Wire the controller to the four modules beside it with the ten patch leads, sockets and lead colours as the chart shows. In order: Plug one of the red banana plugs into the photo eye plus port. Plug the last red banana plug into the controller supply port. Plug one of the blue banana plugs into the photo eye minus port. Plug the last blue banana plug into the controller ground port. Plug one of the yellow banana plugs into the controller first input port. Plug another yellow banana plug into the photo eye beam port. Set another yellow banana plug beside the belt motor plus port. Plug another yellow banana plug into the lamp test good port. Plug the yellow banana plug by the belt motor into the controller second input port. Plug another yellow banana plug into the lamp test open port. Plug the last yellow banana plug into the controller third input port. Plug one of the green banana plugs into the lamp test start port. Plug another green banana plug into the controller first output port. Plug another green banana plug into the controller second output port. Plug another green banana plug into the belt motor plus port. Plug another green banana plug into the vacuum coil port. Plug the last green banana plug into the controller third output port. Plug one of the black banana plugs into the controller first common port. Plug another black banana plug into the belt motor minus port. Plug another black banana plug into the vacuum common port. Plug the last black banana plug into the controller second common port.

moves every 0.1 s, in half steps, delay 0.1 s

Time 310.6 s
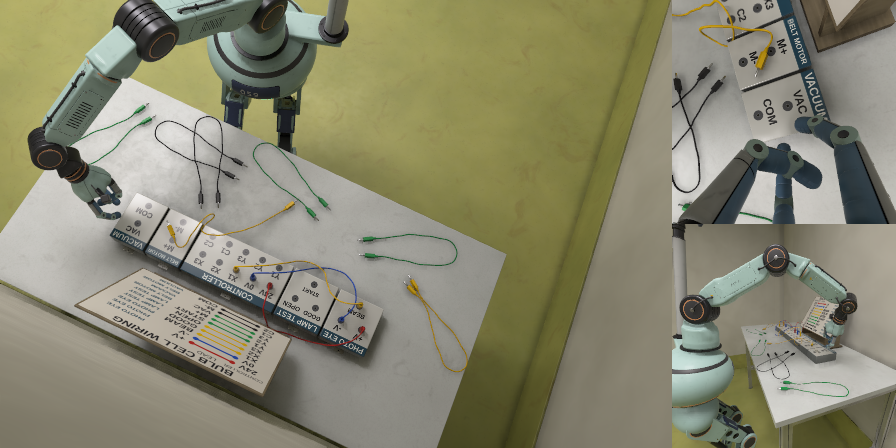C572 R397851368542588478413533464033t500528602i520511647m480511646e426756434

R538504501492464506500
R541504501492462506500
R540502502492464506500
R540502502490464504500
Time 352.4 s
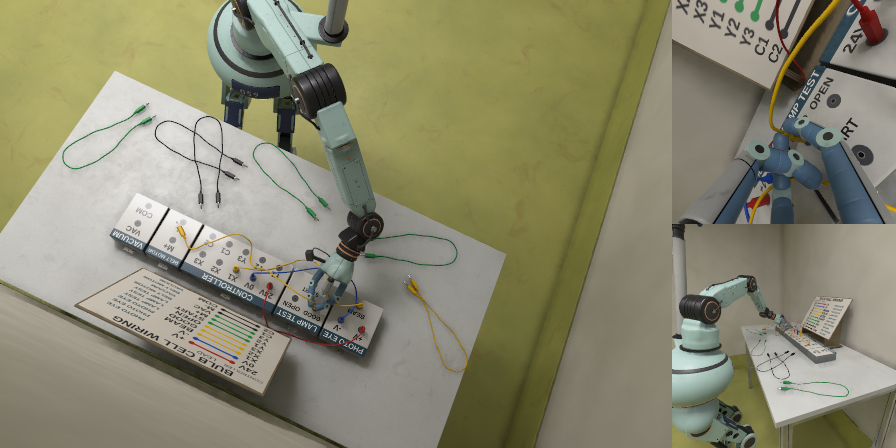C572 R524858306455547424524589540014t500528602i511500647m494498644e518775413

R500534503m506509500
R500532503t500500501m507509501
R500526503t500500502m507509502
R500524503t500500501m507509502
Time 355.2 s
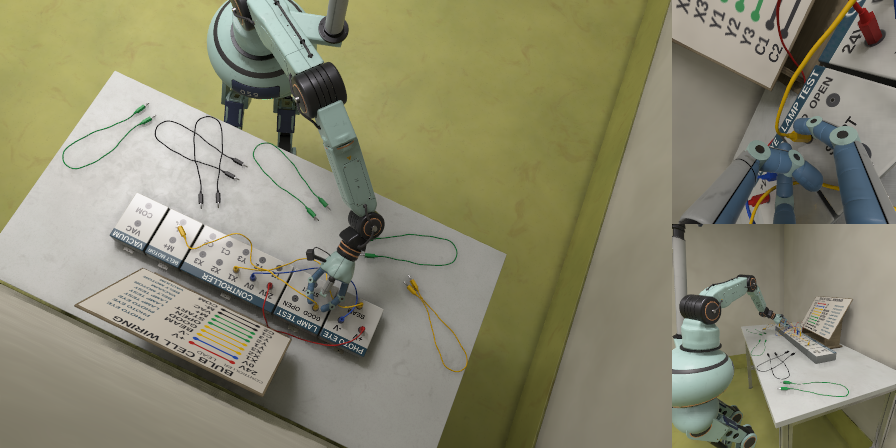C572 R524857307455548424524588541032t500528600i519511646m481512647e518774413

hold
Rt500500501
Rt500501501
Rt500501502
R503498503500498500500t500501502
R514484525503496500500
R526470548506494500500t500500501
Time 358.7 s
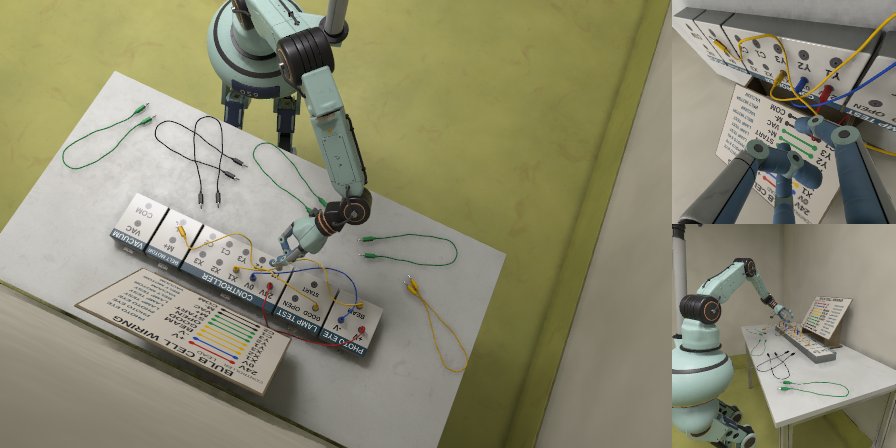C572 R496837334428561467550512414033t500528602i520511647m480511647e509753420

R473498507483532489500
R475498506483532489500
R475500506481532490500
R473500507481532490500
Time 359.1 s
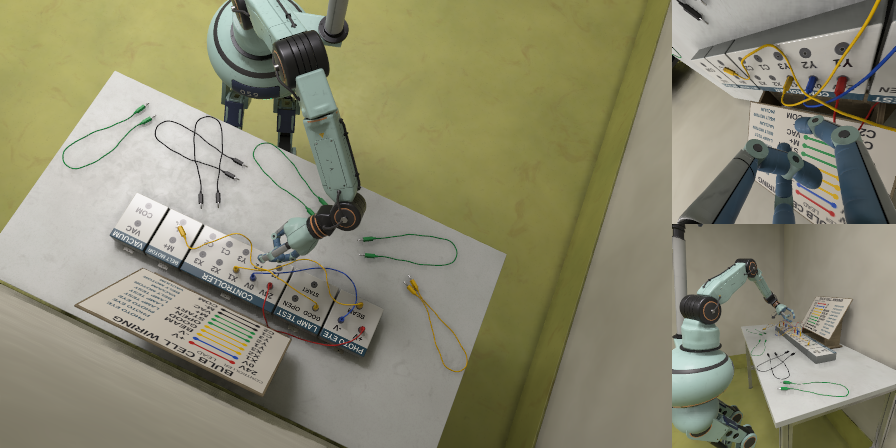C572 R490837335426563476528496404033t500528602i520511647m480511647e507754419

R473498507481532490500
R476498507483530492500
R484500504490520496500
hold
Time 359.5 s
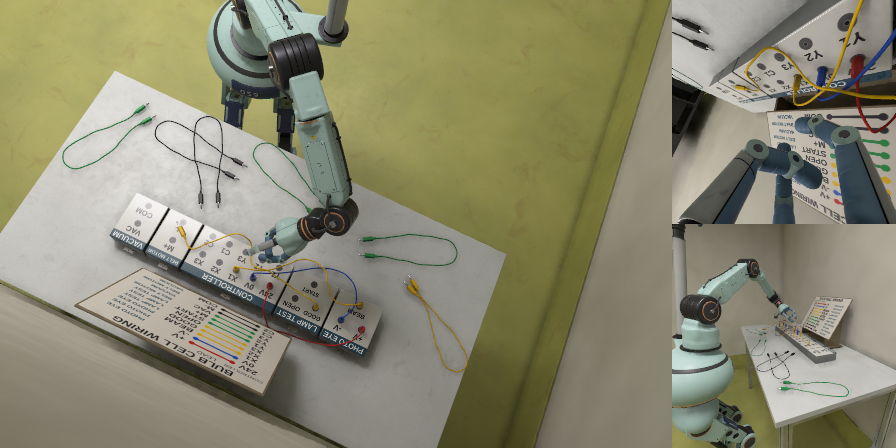C572 R485837337426565485505482402033t500528602i520511647m480511647e504754418

hold
hold
R490500502491514497500
R479500505484528493500
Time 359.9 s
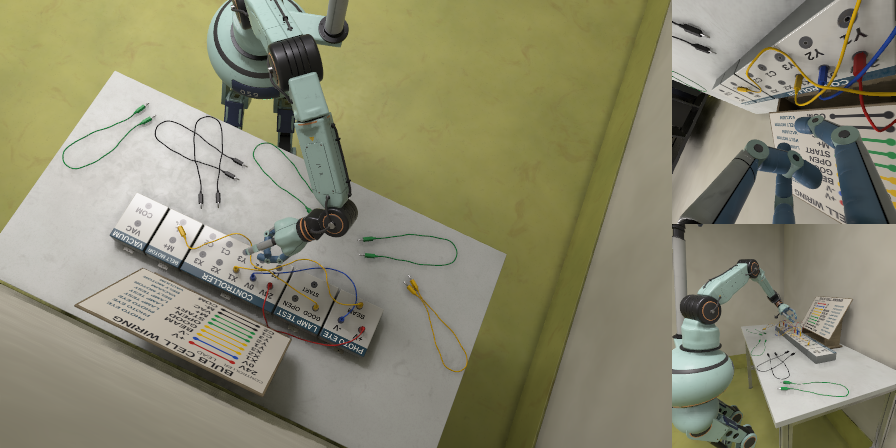C572 R485837337426566486502481402033t500528602i520511647m480511647e504755417

R473500507482532493500
R473500507483532495500
R473500507483534495500
R473500507483534495500
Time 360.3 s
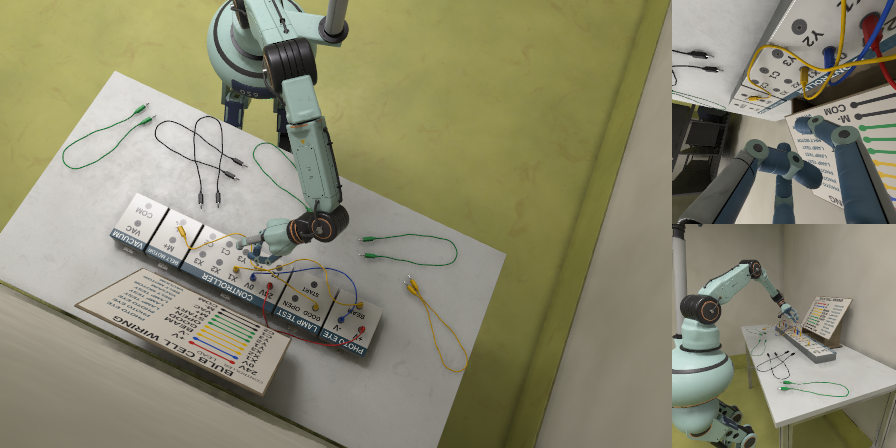C572 R479837339427568495477468408033t500528602i520511647m480511647e501756416

R473502507483534495500
R473502507482534496500
R473500507482534496500
R475500506483534497500
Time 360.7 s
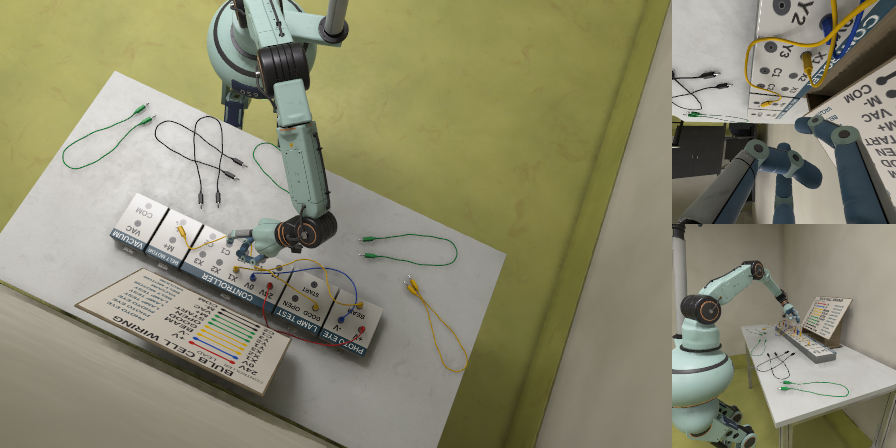C572 R473838341430571506450457425033t500528602i520511647m480511647e497757414

R475502506483534497500
R473502507483534497500
R473502507484534499500
R470502507484536499500
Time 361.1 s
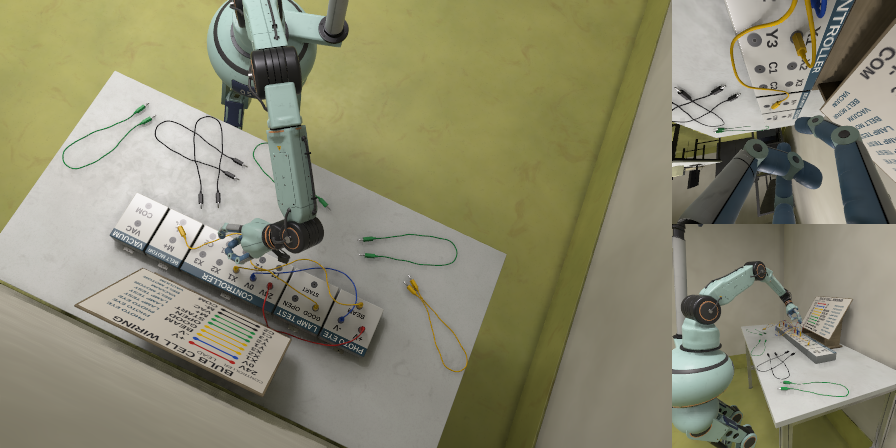C572 R468838343433573513434450443033t500528602i520511647m480511647e494758413

R472502506484536499500
R473502507486536500500
R473504507486536500500
R470504507486534500500
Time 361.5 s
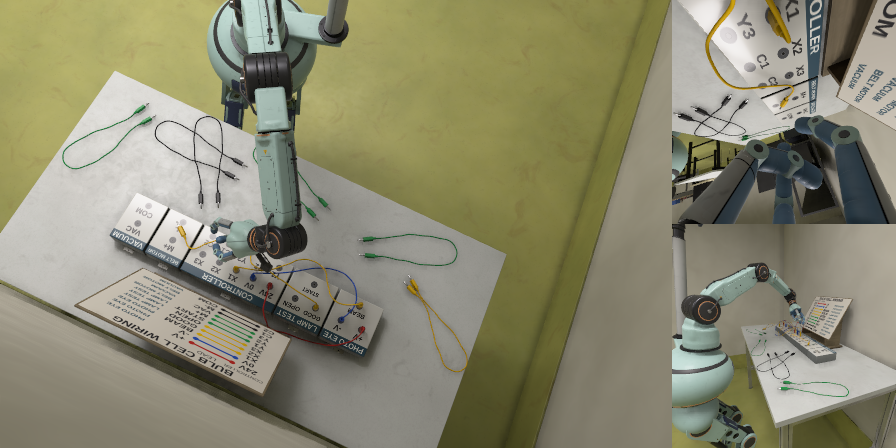C572 R462839345439576522422446469033t500528602i520511647m480511647e490760411

R472504509486536500500
R472506509487536502500
R470506507487536502500
R470506507487536502500
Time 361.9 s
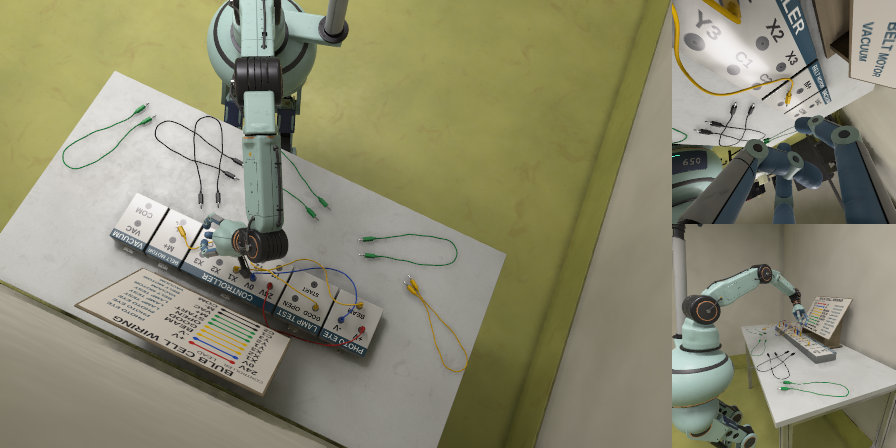C572 R456840347446578530417444498033t500528602i520511647m480511647e485763410

R472506506489536503500
R472508509490536504500
R472510509489536503500
R469512509487536504500
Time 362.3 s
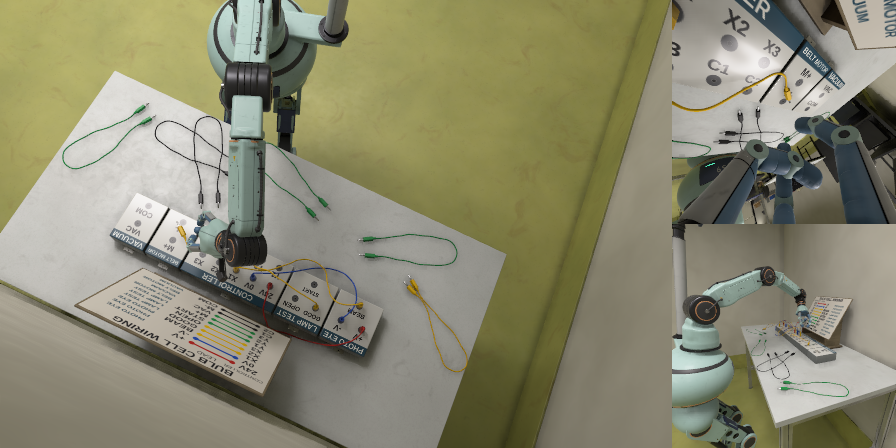C572 R449842349455580538423443529033t500528602i520511647m480511647e478766408

R472514509490538504500
R472516509493538504500
R470516507492536506500
R470518507492536506500
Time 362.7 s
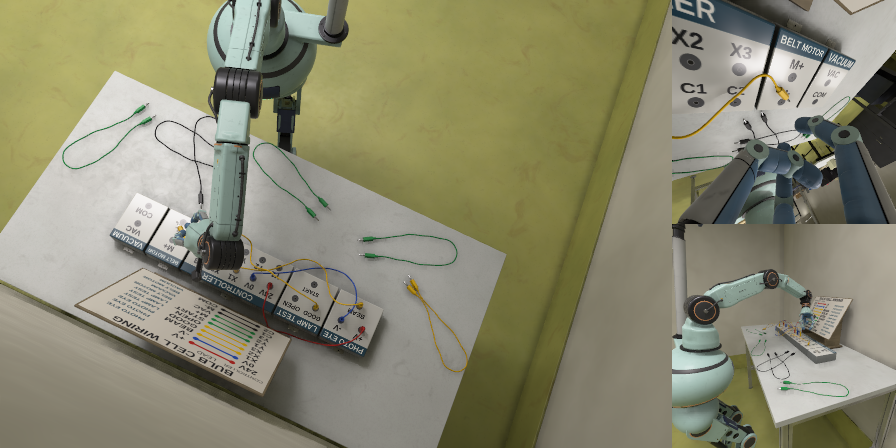C572 R443845351464582544437443553033t500528602i520511647m480511647e472771406

R470520507493538504500
R473522507493538504500
R473526507494538506500
R479530507494534506500
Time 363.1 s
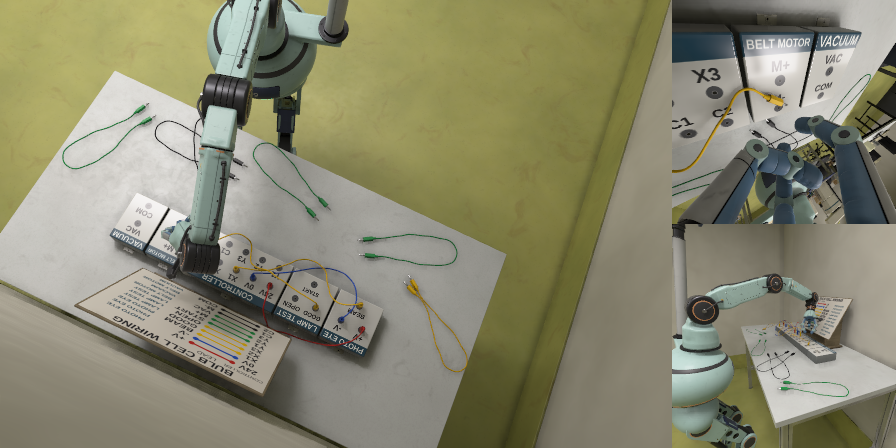C572 R437849352473583549455444570033t500528602i520511647m480511647e468775405

R487538504499522504500
R496542501501512501500
R500530500
hold
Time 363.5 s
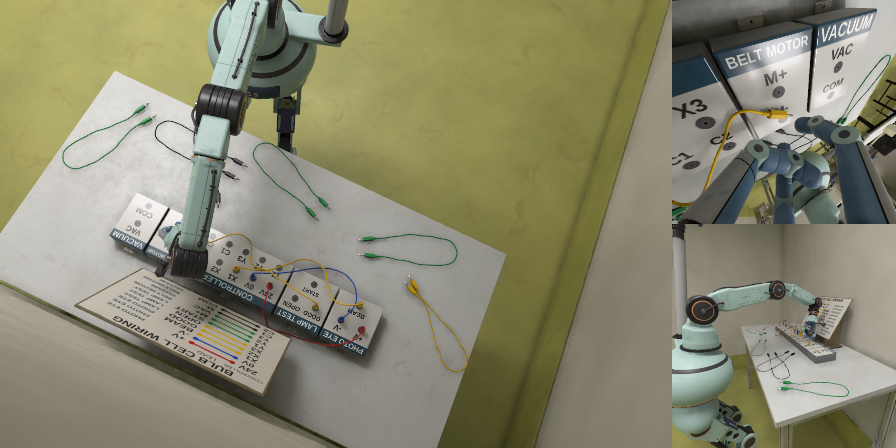C572 R435857353479583552467444576033t500528602i520511647m480511647e464784404

hold
hold
hold
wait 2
R500500497
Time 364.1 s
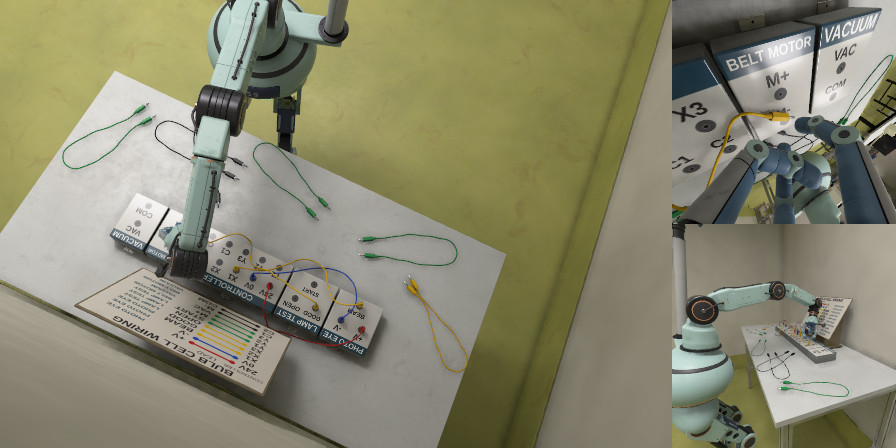C572 R435858353479583552467444576033t500528602i520511647m480511647e464785403

hold
R500502500
hold
hold
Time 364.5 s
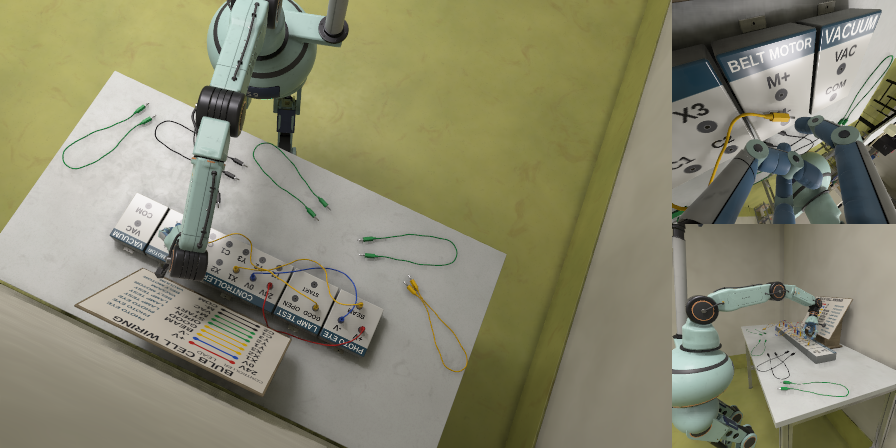C572 R435858353479583552467444576033t500528602i520511647m480511647e464785403

R500520503500488500500
R500540506500478500500
R501540504500484500500
R500530500
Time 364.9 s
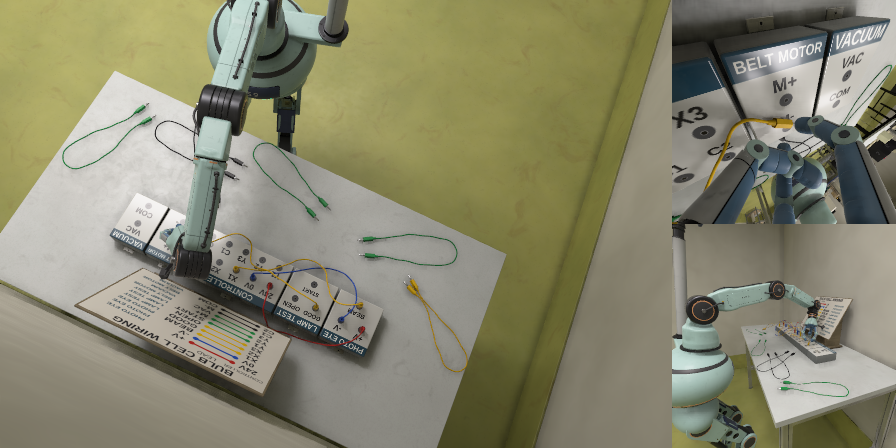C572 R435862353474583550461444573033t500528602i520511647m480511647e465784403

R500518497
R501506499
hold
hold
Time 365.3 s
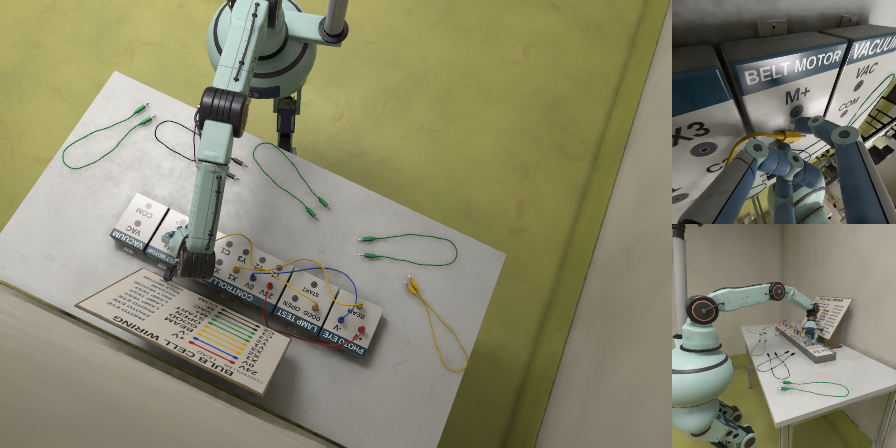C572 R435866353473583549459444572033t500528602i520512647m480511647e465785403

Ri493495500m506496501
Ri492495499m509495499
Ri492494499m509495498
Ri491493497m511493496
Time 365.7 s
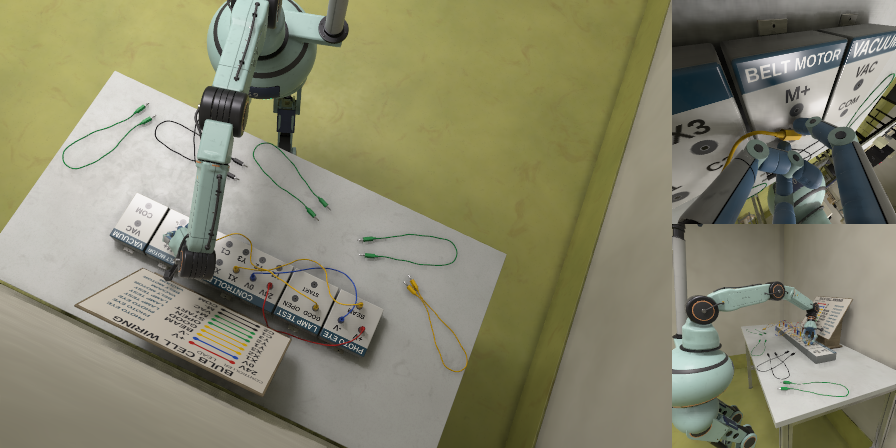C572 R435866353473583549459444572028t500528602i516510647m483510648e465785403

Ri491492496
R500504500i491492495
Ri492493496
hold
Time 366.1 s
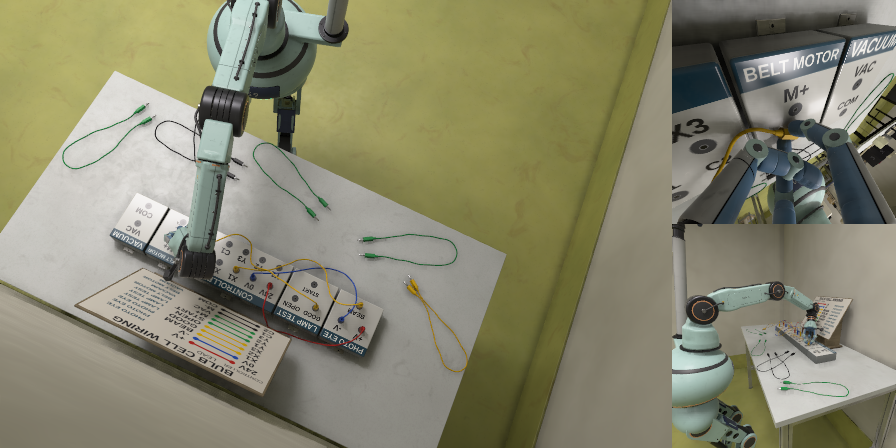C572 R435866353473583549459444572021t500528602i512507647m489506646e465785403

hold
hold
R501490499
R501474499
R500460500
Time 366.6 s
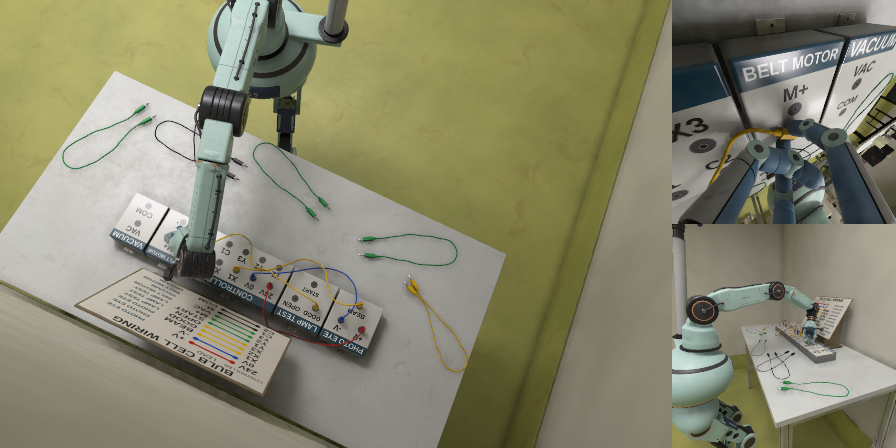C572 R435865353473583549459444572018t500528602i511504646m489505646e465785403

R499452501t500499497i496498498m504498498
R499448499
R500454500m503499499
R500472500
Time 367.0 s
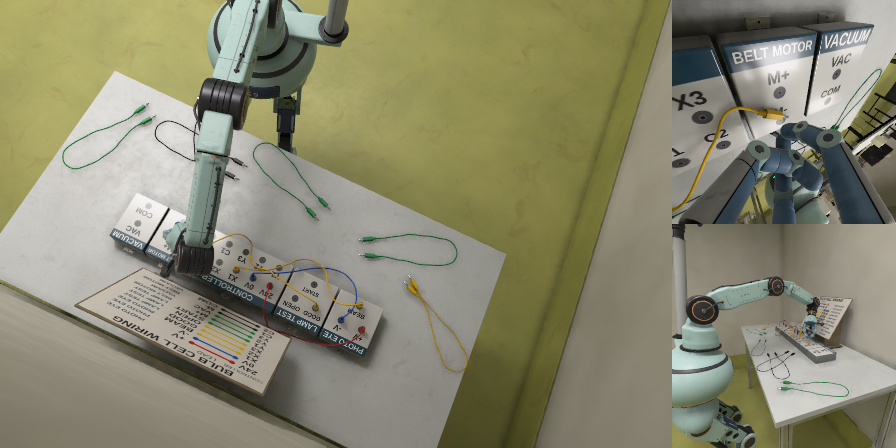C572 R435855353473583549459444572011t500528600i506501643m493503644e465779405

hold
Rt500501501
hold
Rt500501502i508508503m492506502
Rt500500502i507507501m493505500
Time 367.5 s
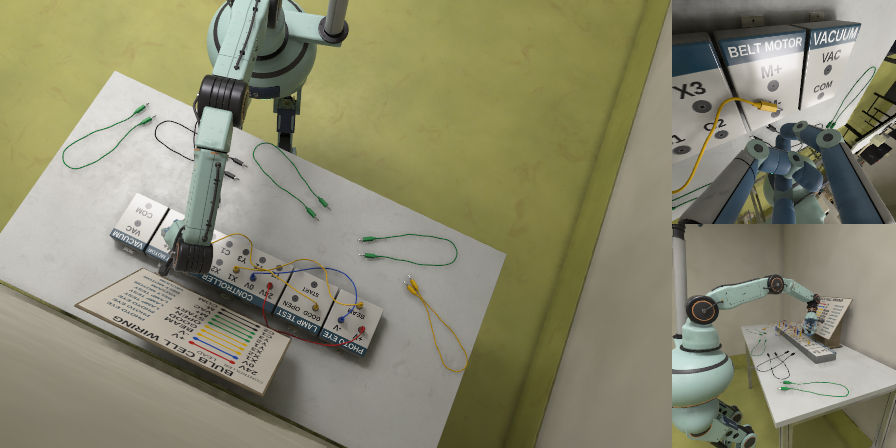C572 R435852353473583549459444572012t500528600i506501643m493503645e466777405

Rt500500501i507506501m493505500
Rt500499498i509506502m492505501
Rt500499497
hold
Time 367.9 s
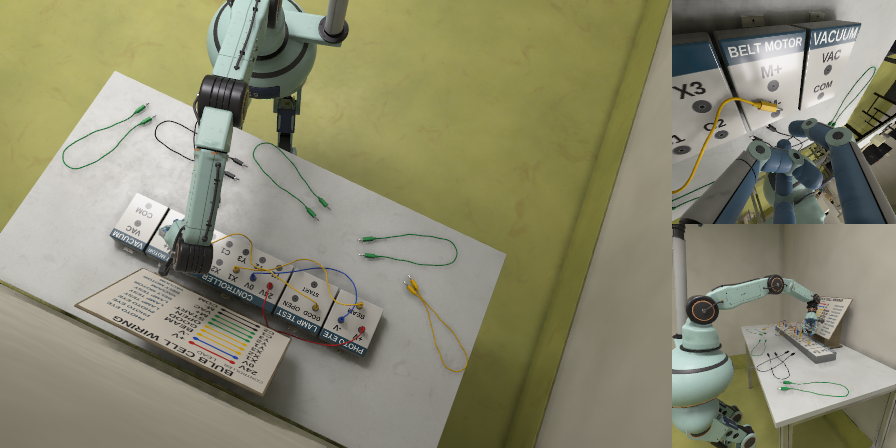C572 R435852353473583549459444572025t500528601i514508645m485509645e466777405

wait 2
Rt500501501
hold
Rt500501502
Rt500500502
Rt500500502
R500502500
R500512500
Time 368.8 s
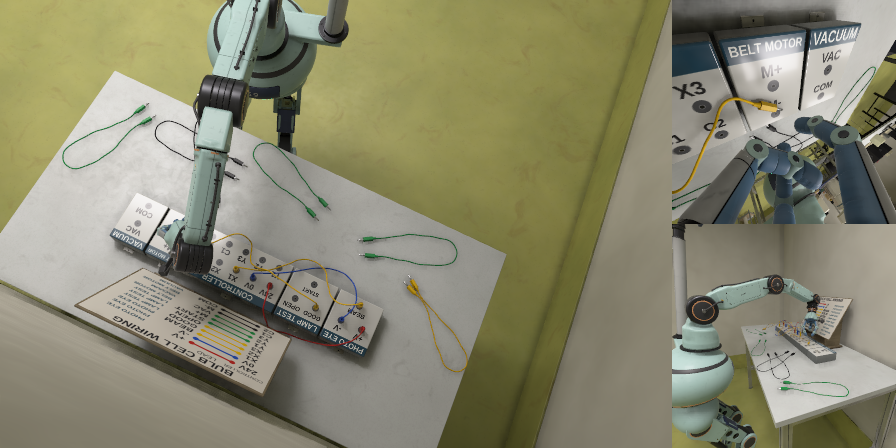C572 R435852353473583549459444572032t500528602i519511647m481511646e466777405

R500524500
R500528500
R500524500
R500514500
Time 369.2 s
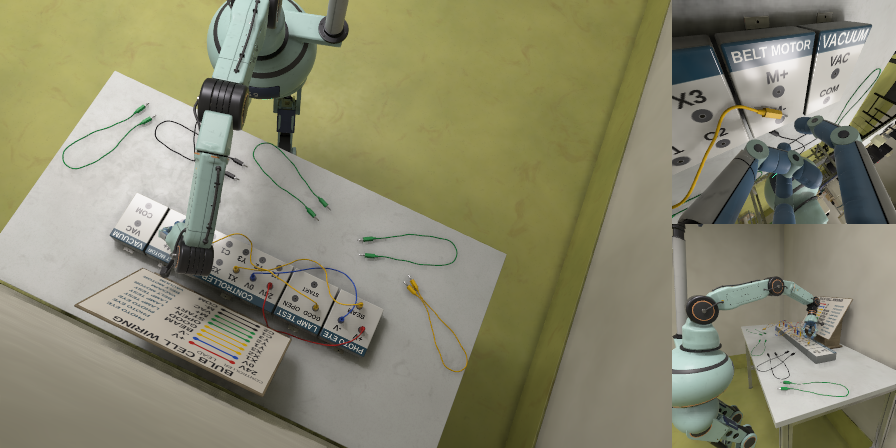C572 R435856353473583549459444572032t500528602i519511647m481511646e465779405

hold
hold
hold
R503520494500496500500
R507540490
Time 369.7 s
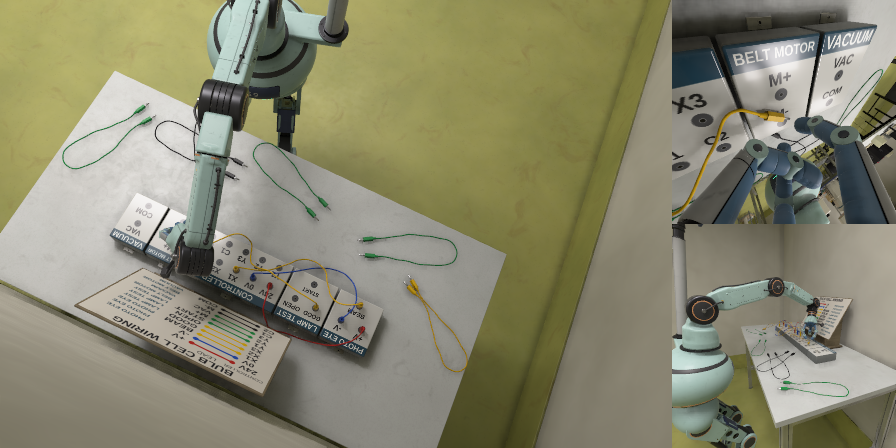C572 R435858353473583549459444572033t500528602i519511647m481511646e465780404

R507544493500498500500
R501534499
R499518501
hold
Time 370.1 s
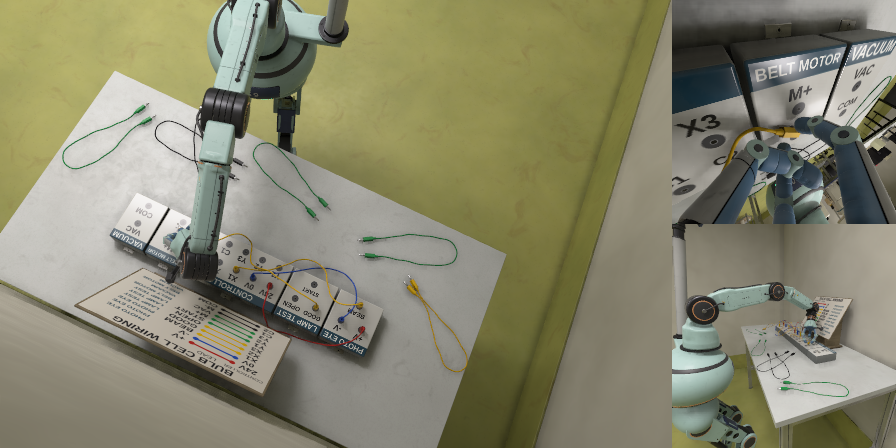C572 R436866352472583549458444571033t500528602i519511647m481511646e466786403

hold
Ri501500500
Rm506496501
Ri494496500m508495499
Ri492495499m509495498
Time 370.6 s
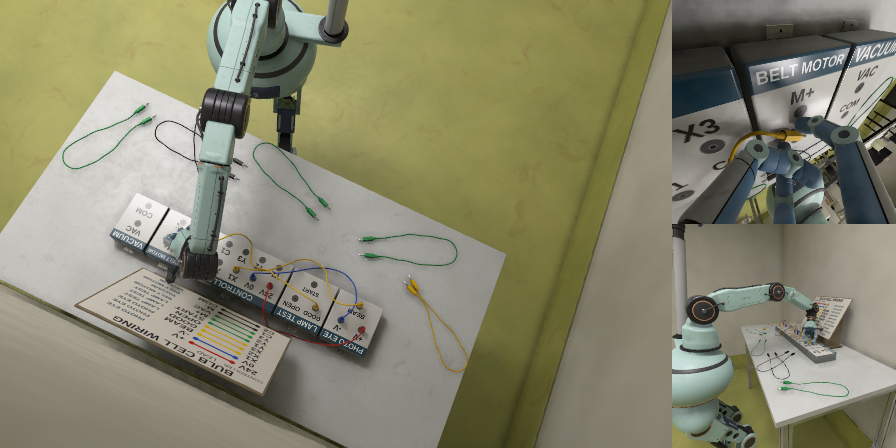C572 R436866352472583549458444571031t500528602i520511647m482510647e466786403

Ri491495498m510493496
Ri490494497m510493496
Ri490493496m510492496
Ri490493495m510492495
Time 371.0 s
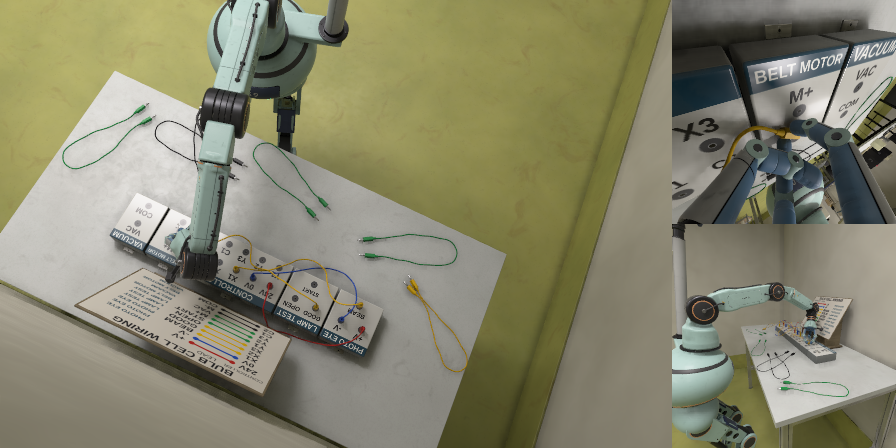C572 R436866352472583549458444571022t500528602i514508647m489506646e466786403

hold
hold
hold
R500490497i490496496
R500474497
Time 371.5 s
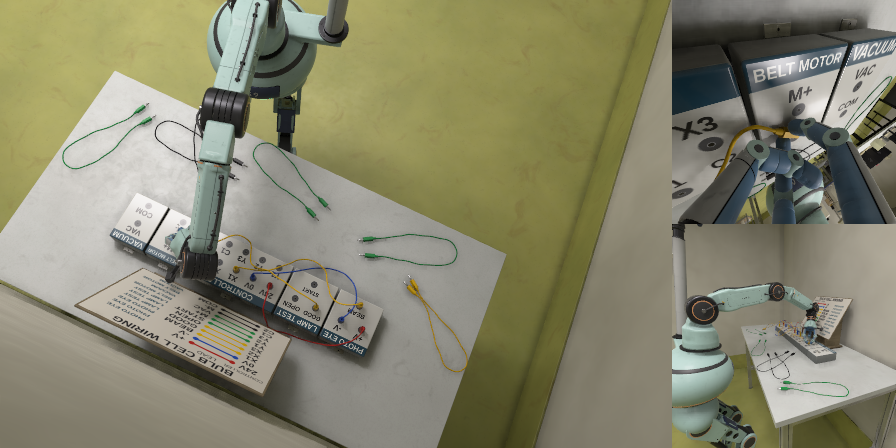C572 R436866352472583549458444571020t500528602i513506647m490505646e466786403

R500458497t500500497i490498496m510499495
R500450500
R500448500
R500454500
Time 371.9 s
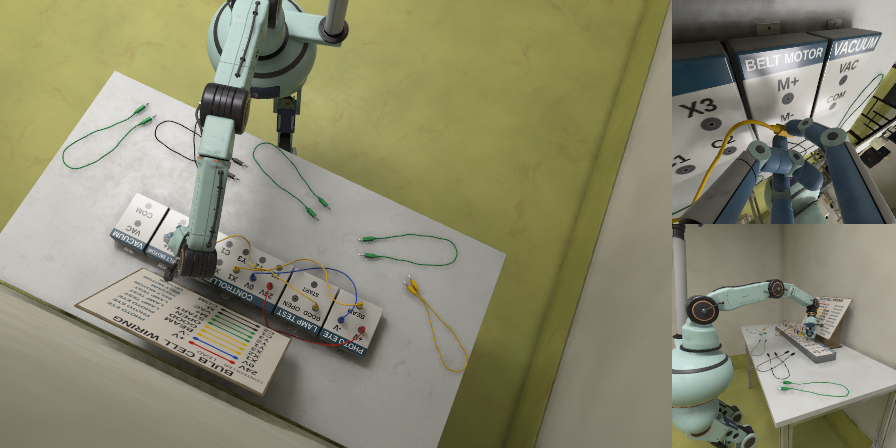C572 R436856352472583548457444571017t500528600i512504646m491500645e466780404

R500472500
hold
hold
hold
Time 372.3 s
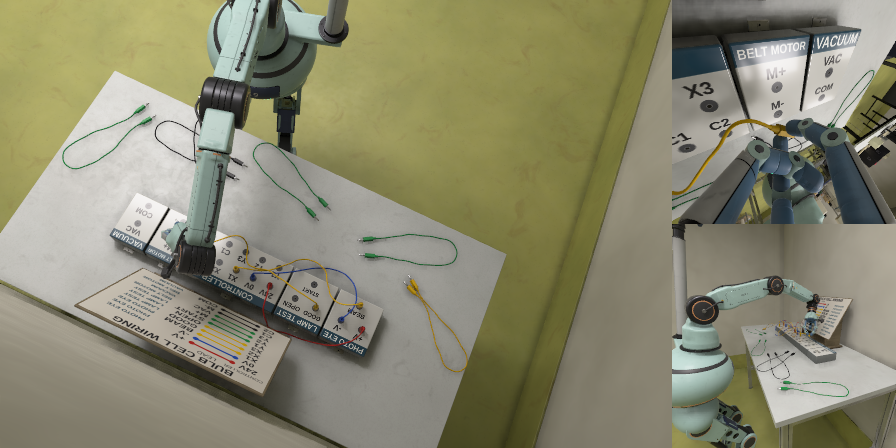C572 R436851352472583548457444571017t500528599i512504646m491500645e466778405

R500480500
R500460500
R500454500
R499458499
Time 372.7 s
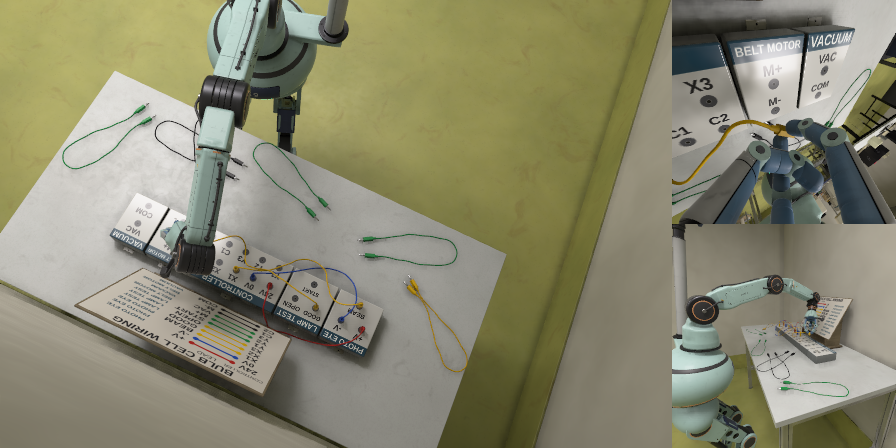C572 R436847352472583548457444571017t500528600i512504646m491500645e466776405

R500474500
hold
R500500500
hold
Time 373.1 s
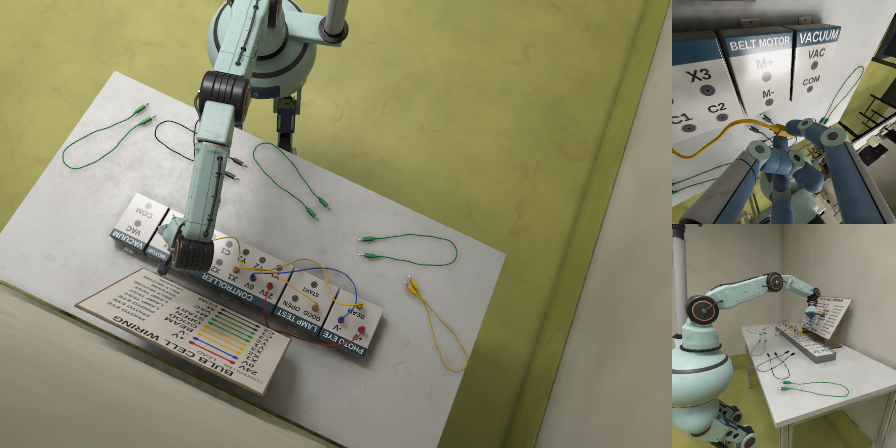C572 R436841352472583548457444571017t500528599i512504646m491500645e466774406

hold
B500502500
B501504500
B501507500
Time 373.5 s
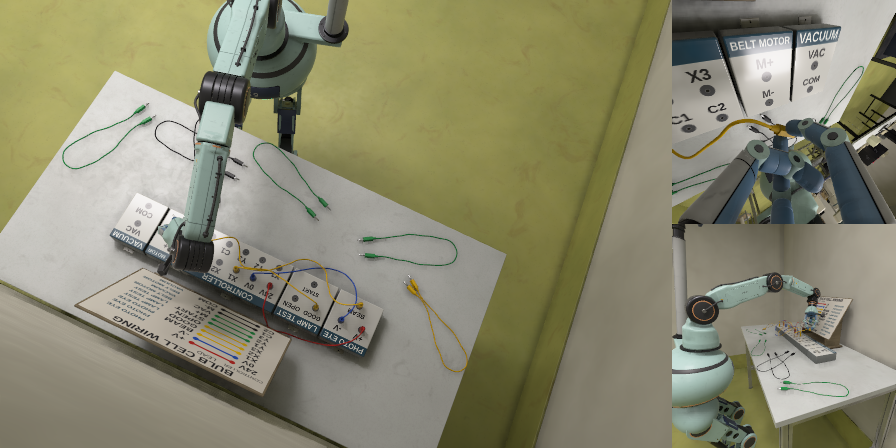C572 R436841352472583549457444571017t500528600i512504646m491500645e467774406

B501509500
B502512500
B502515500
B503518500
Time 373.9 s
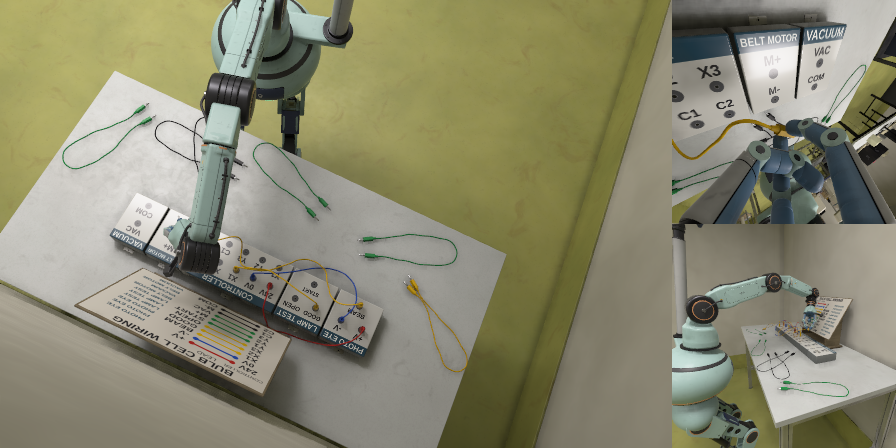C572 R440841351472583548457444571017t500528599i512504646m491500645e470774405

B503520500
B503522500
B504524500
B504527500
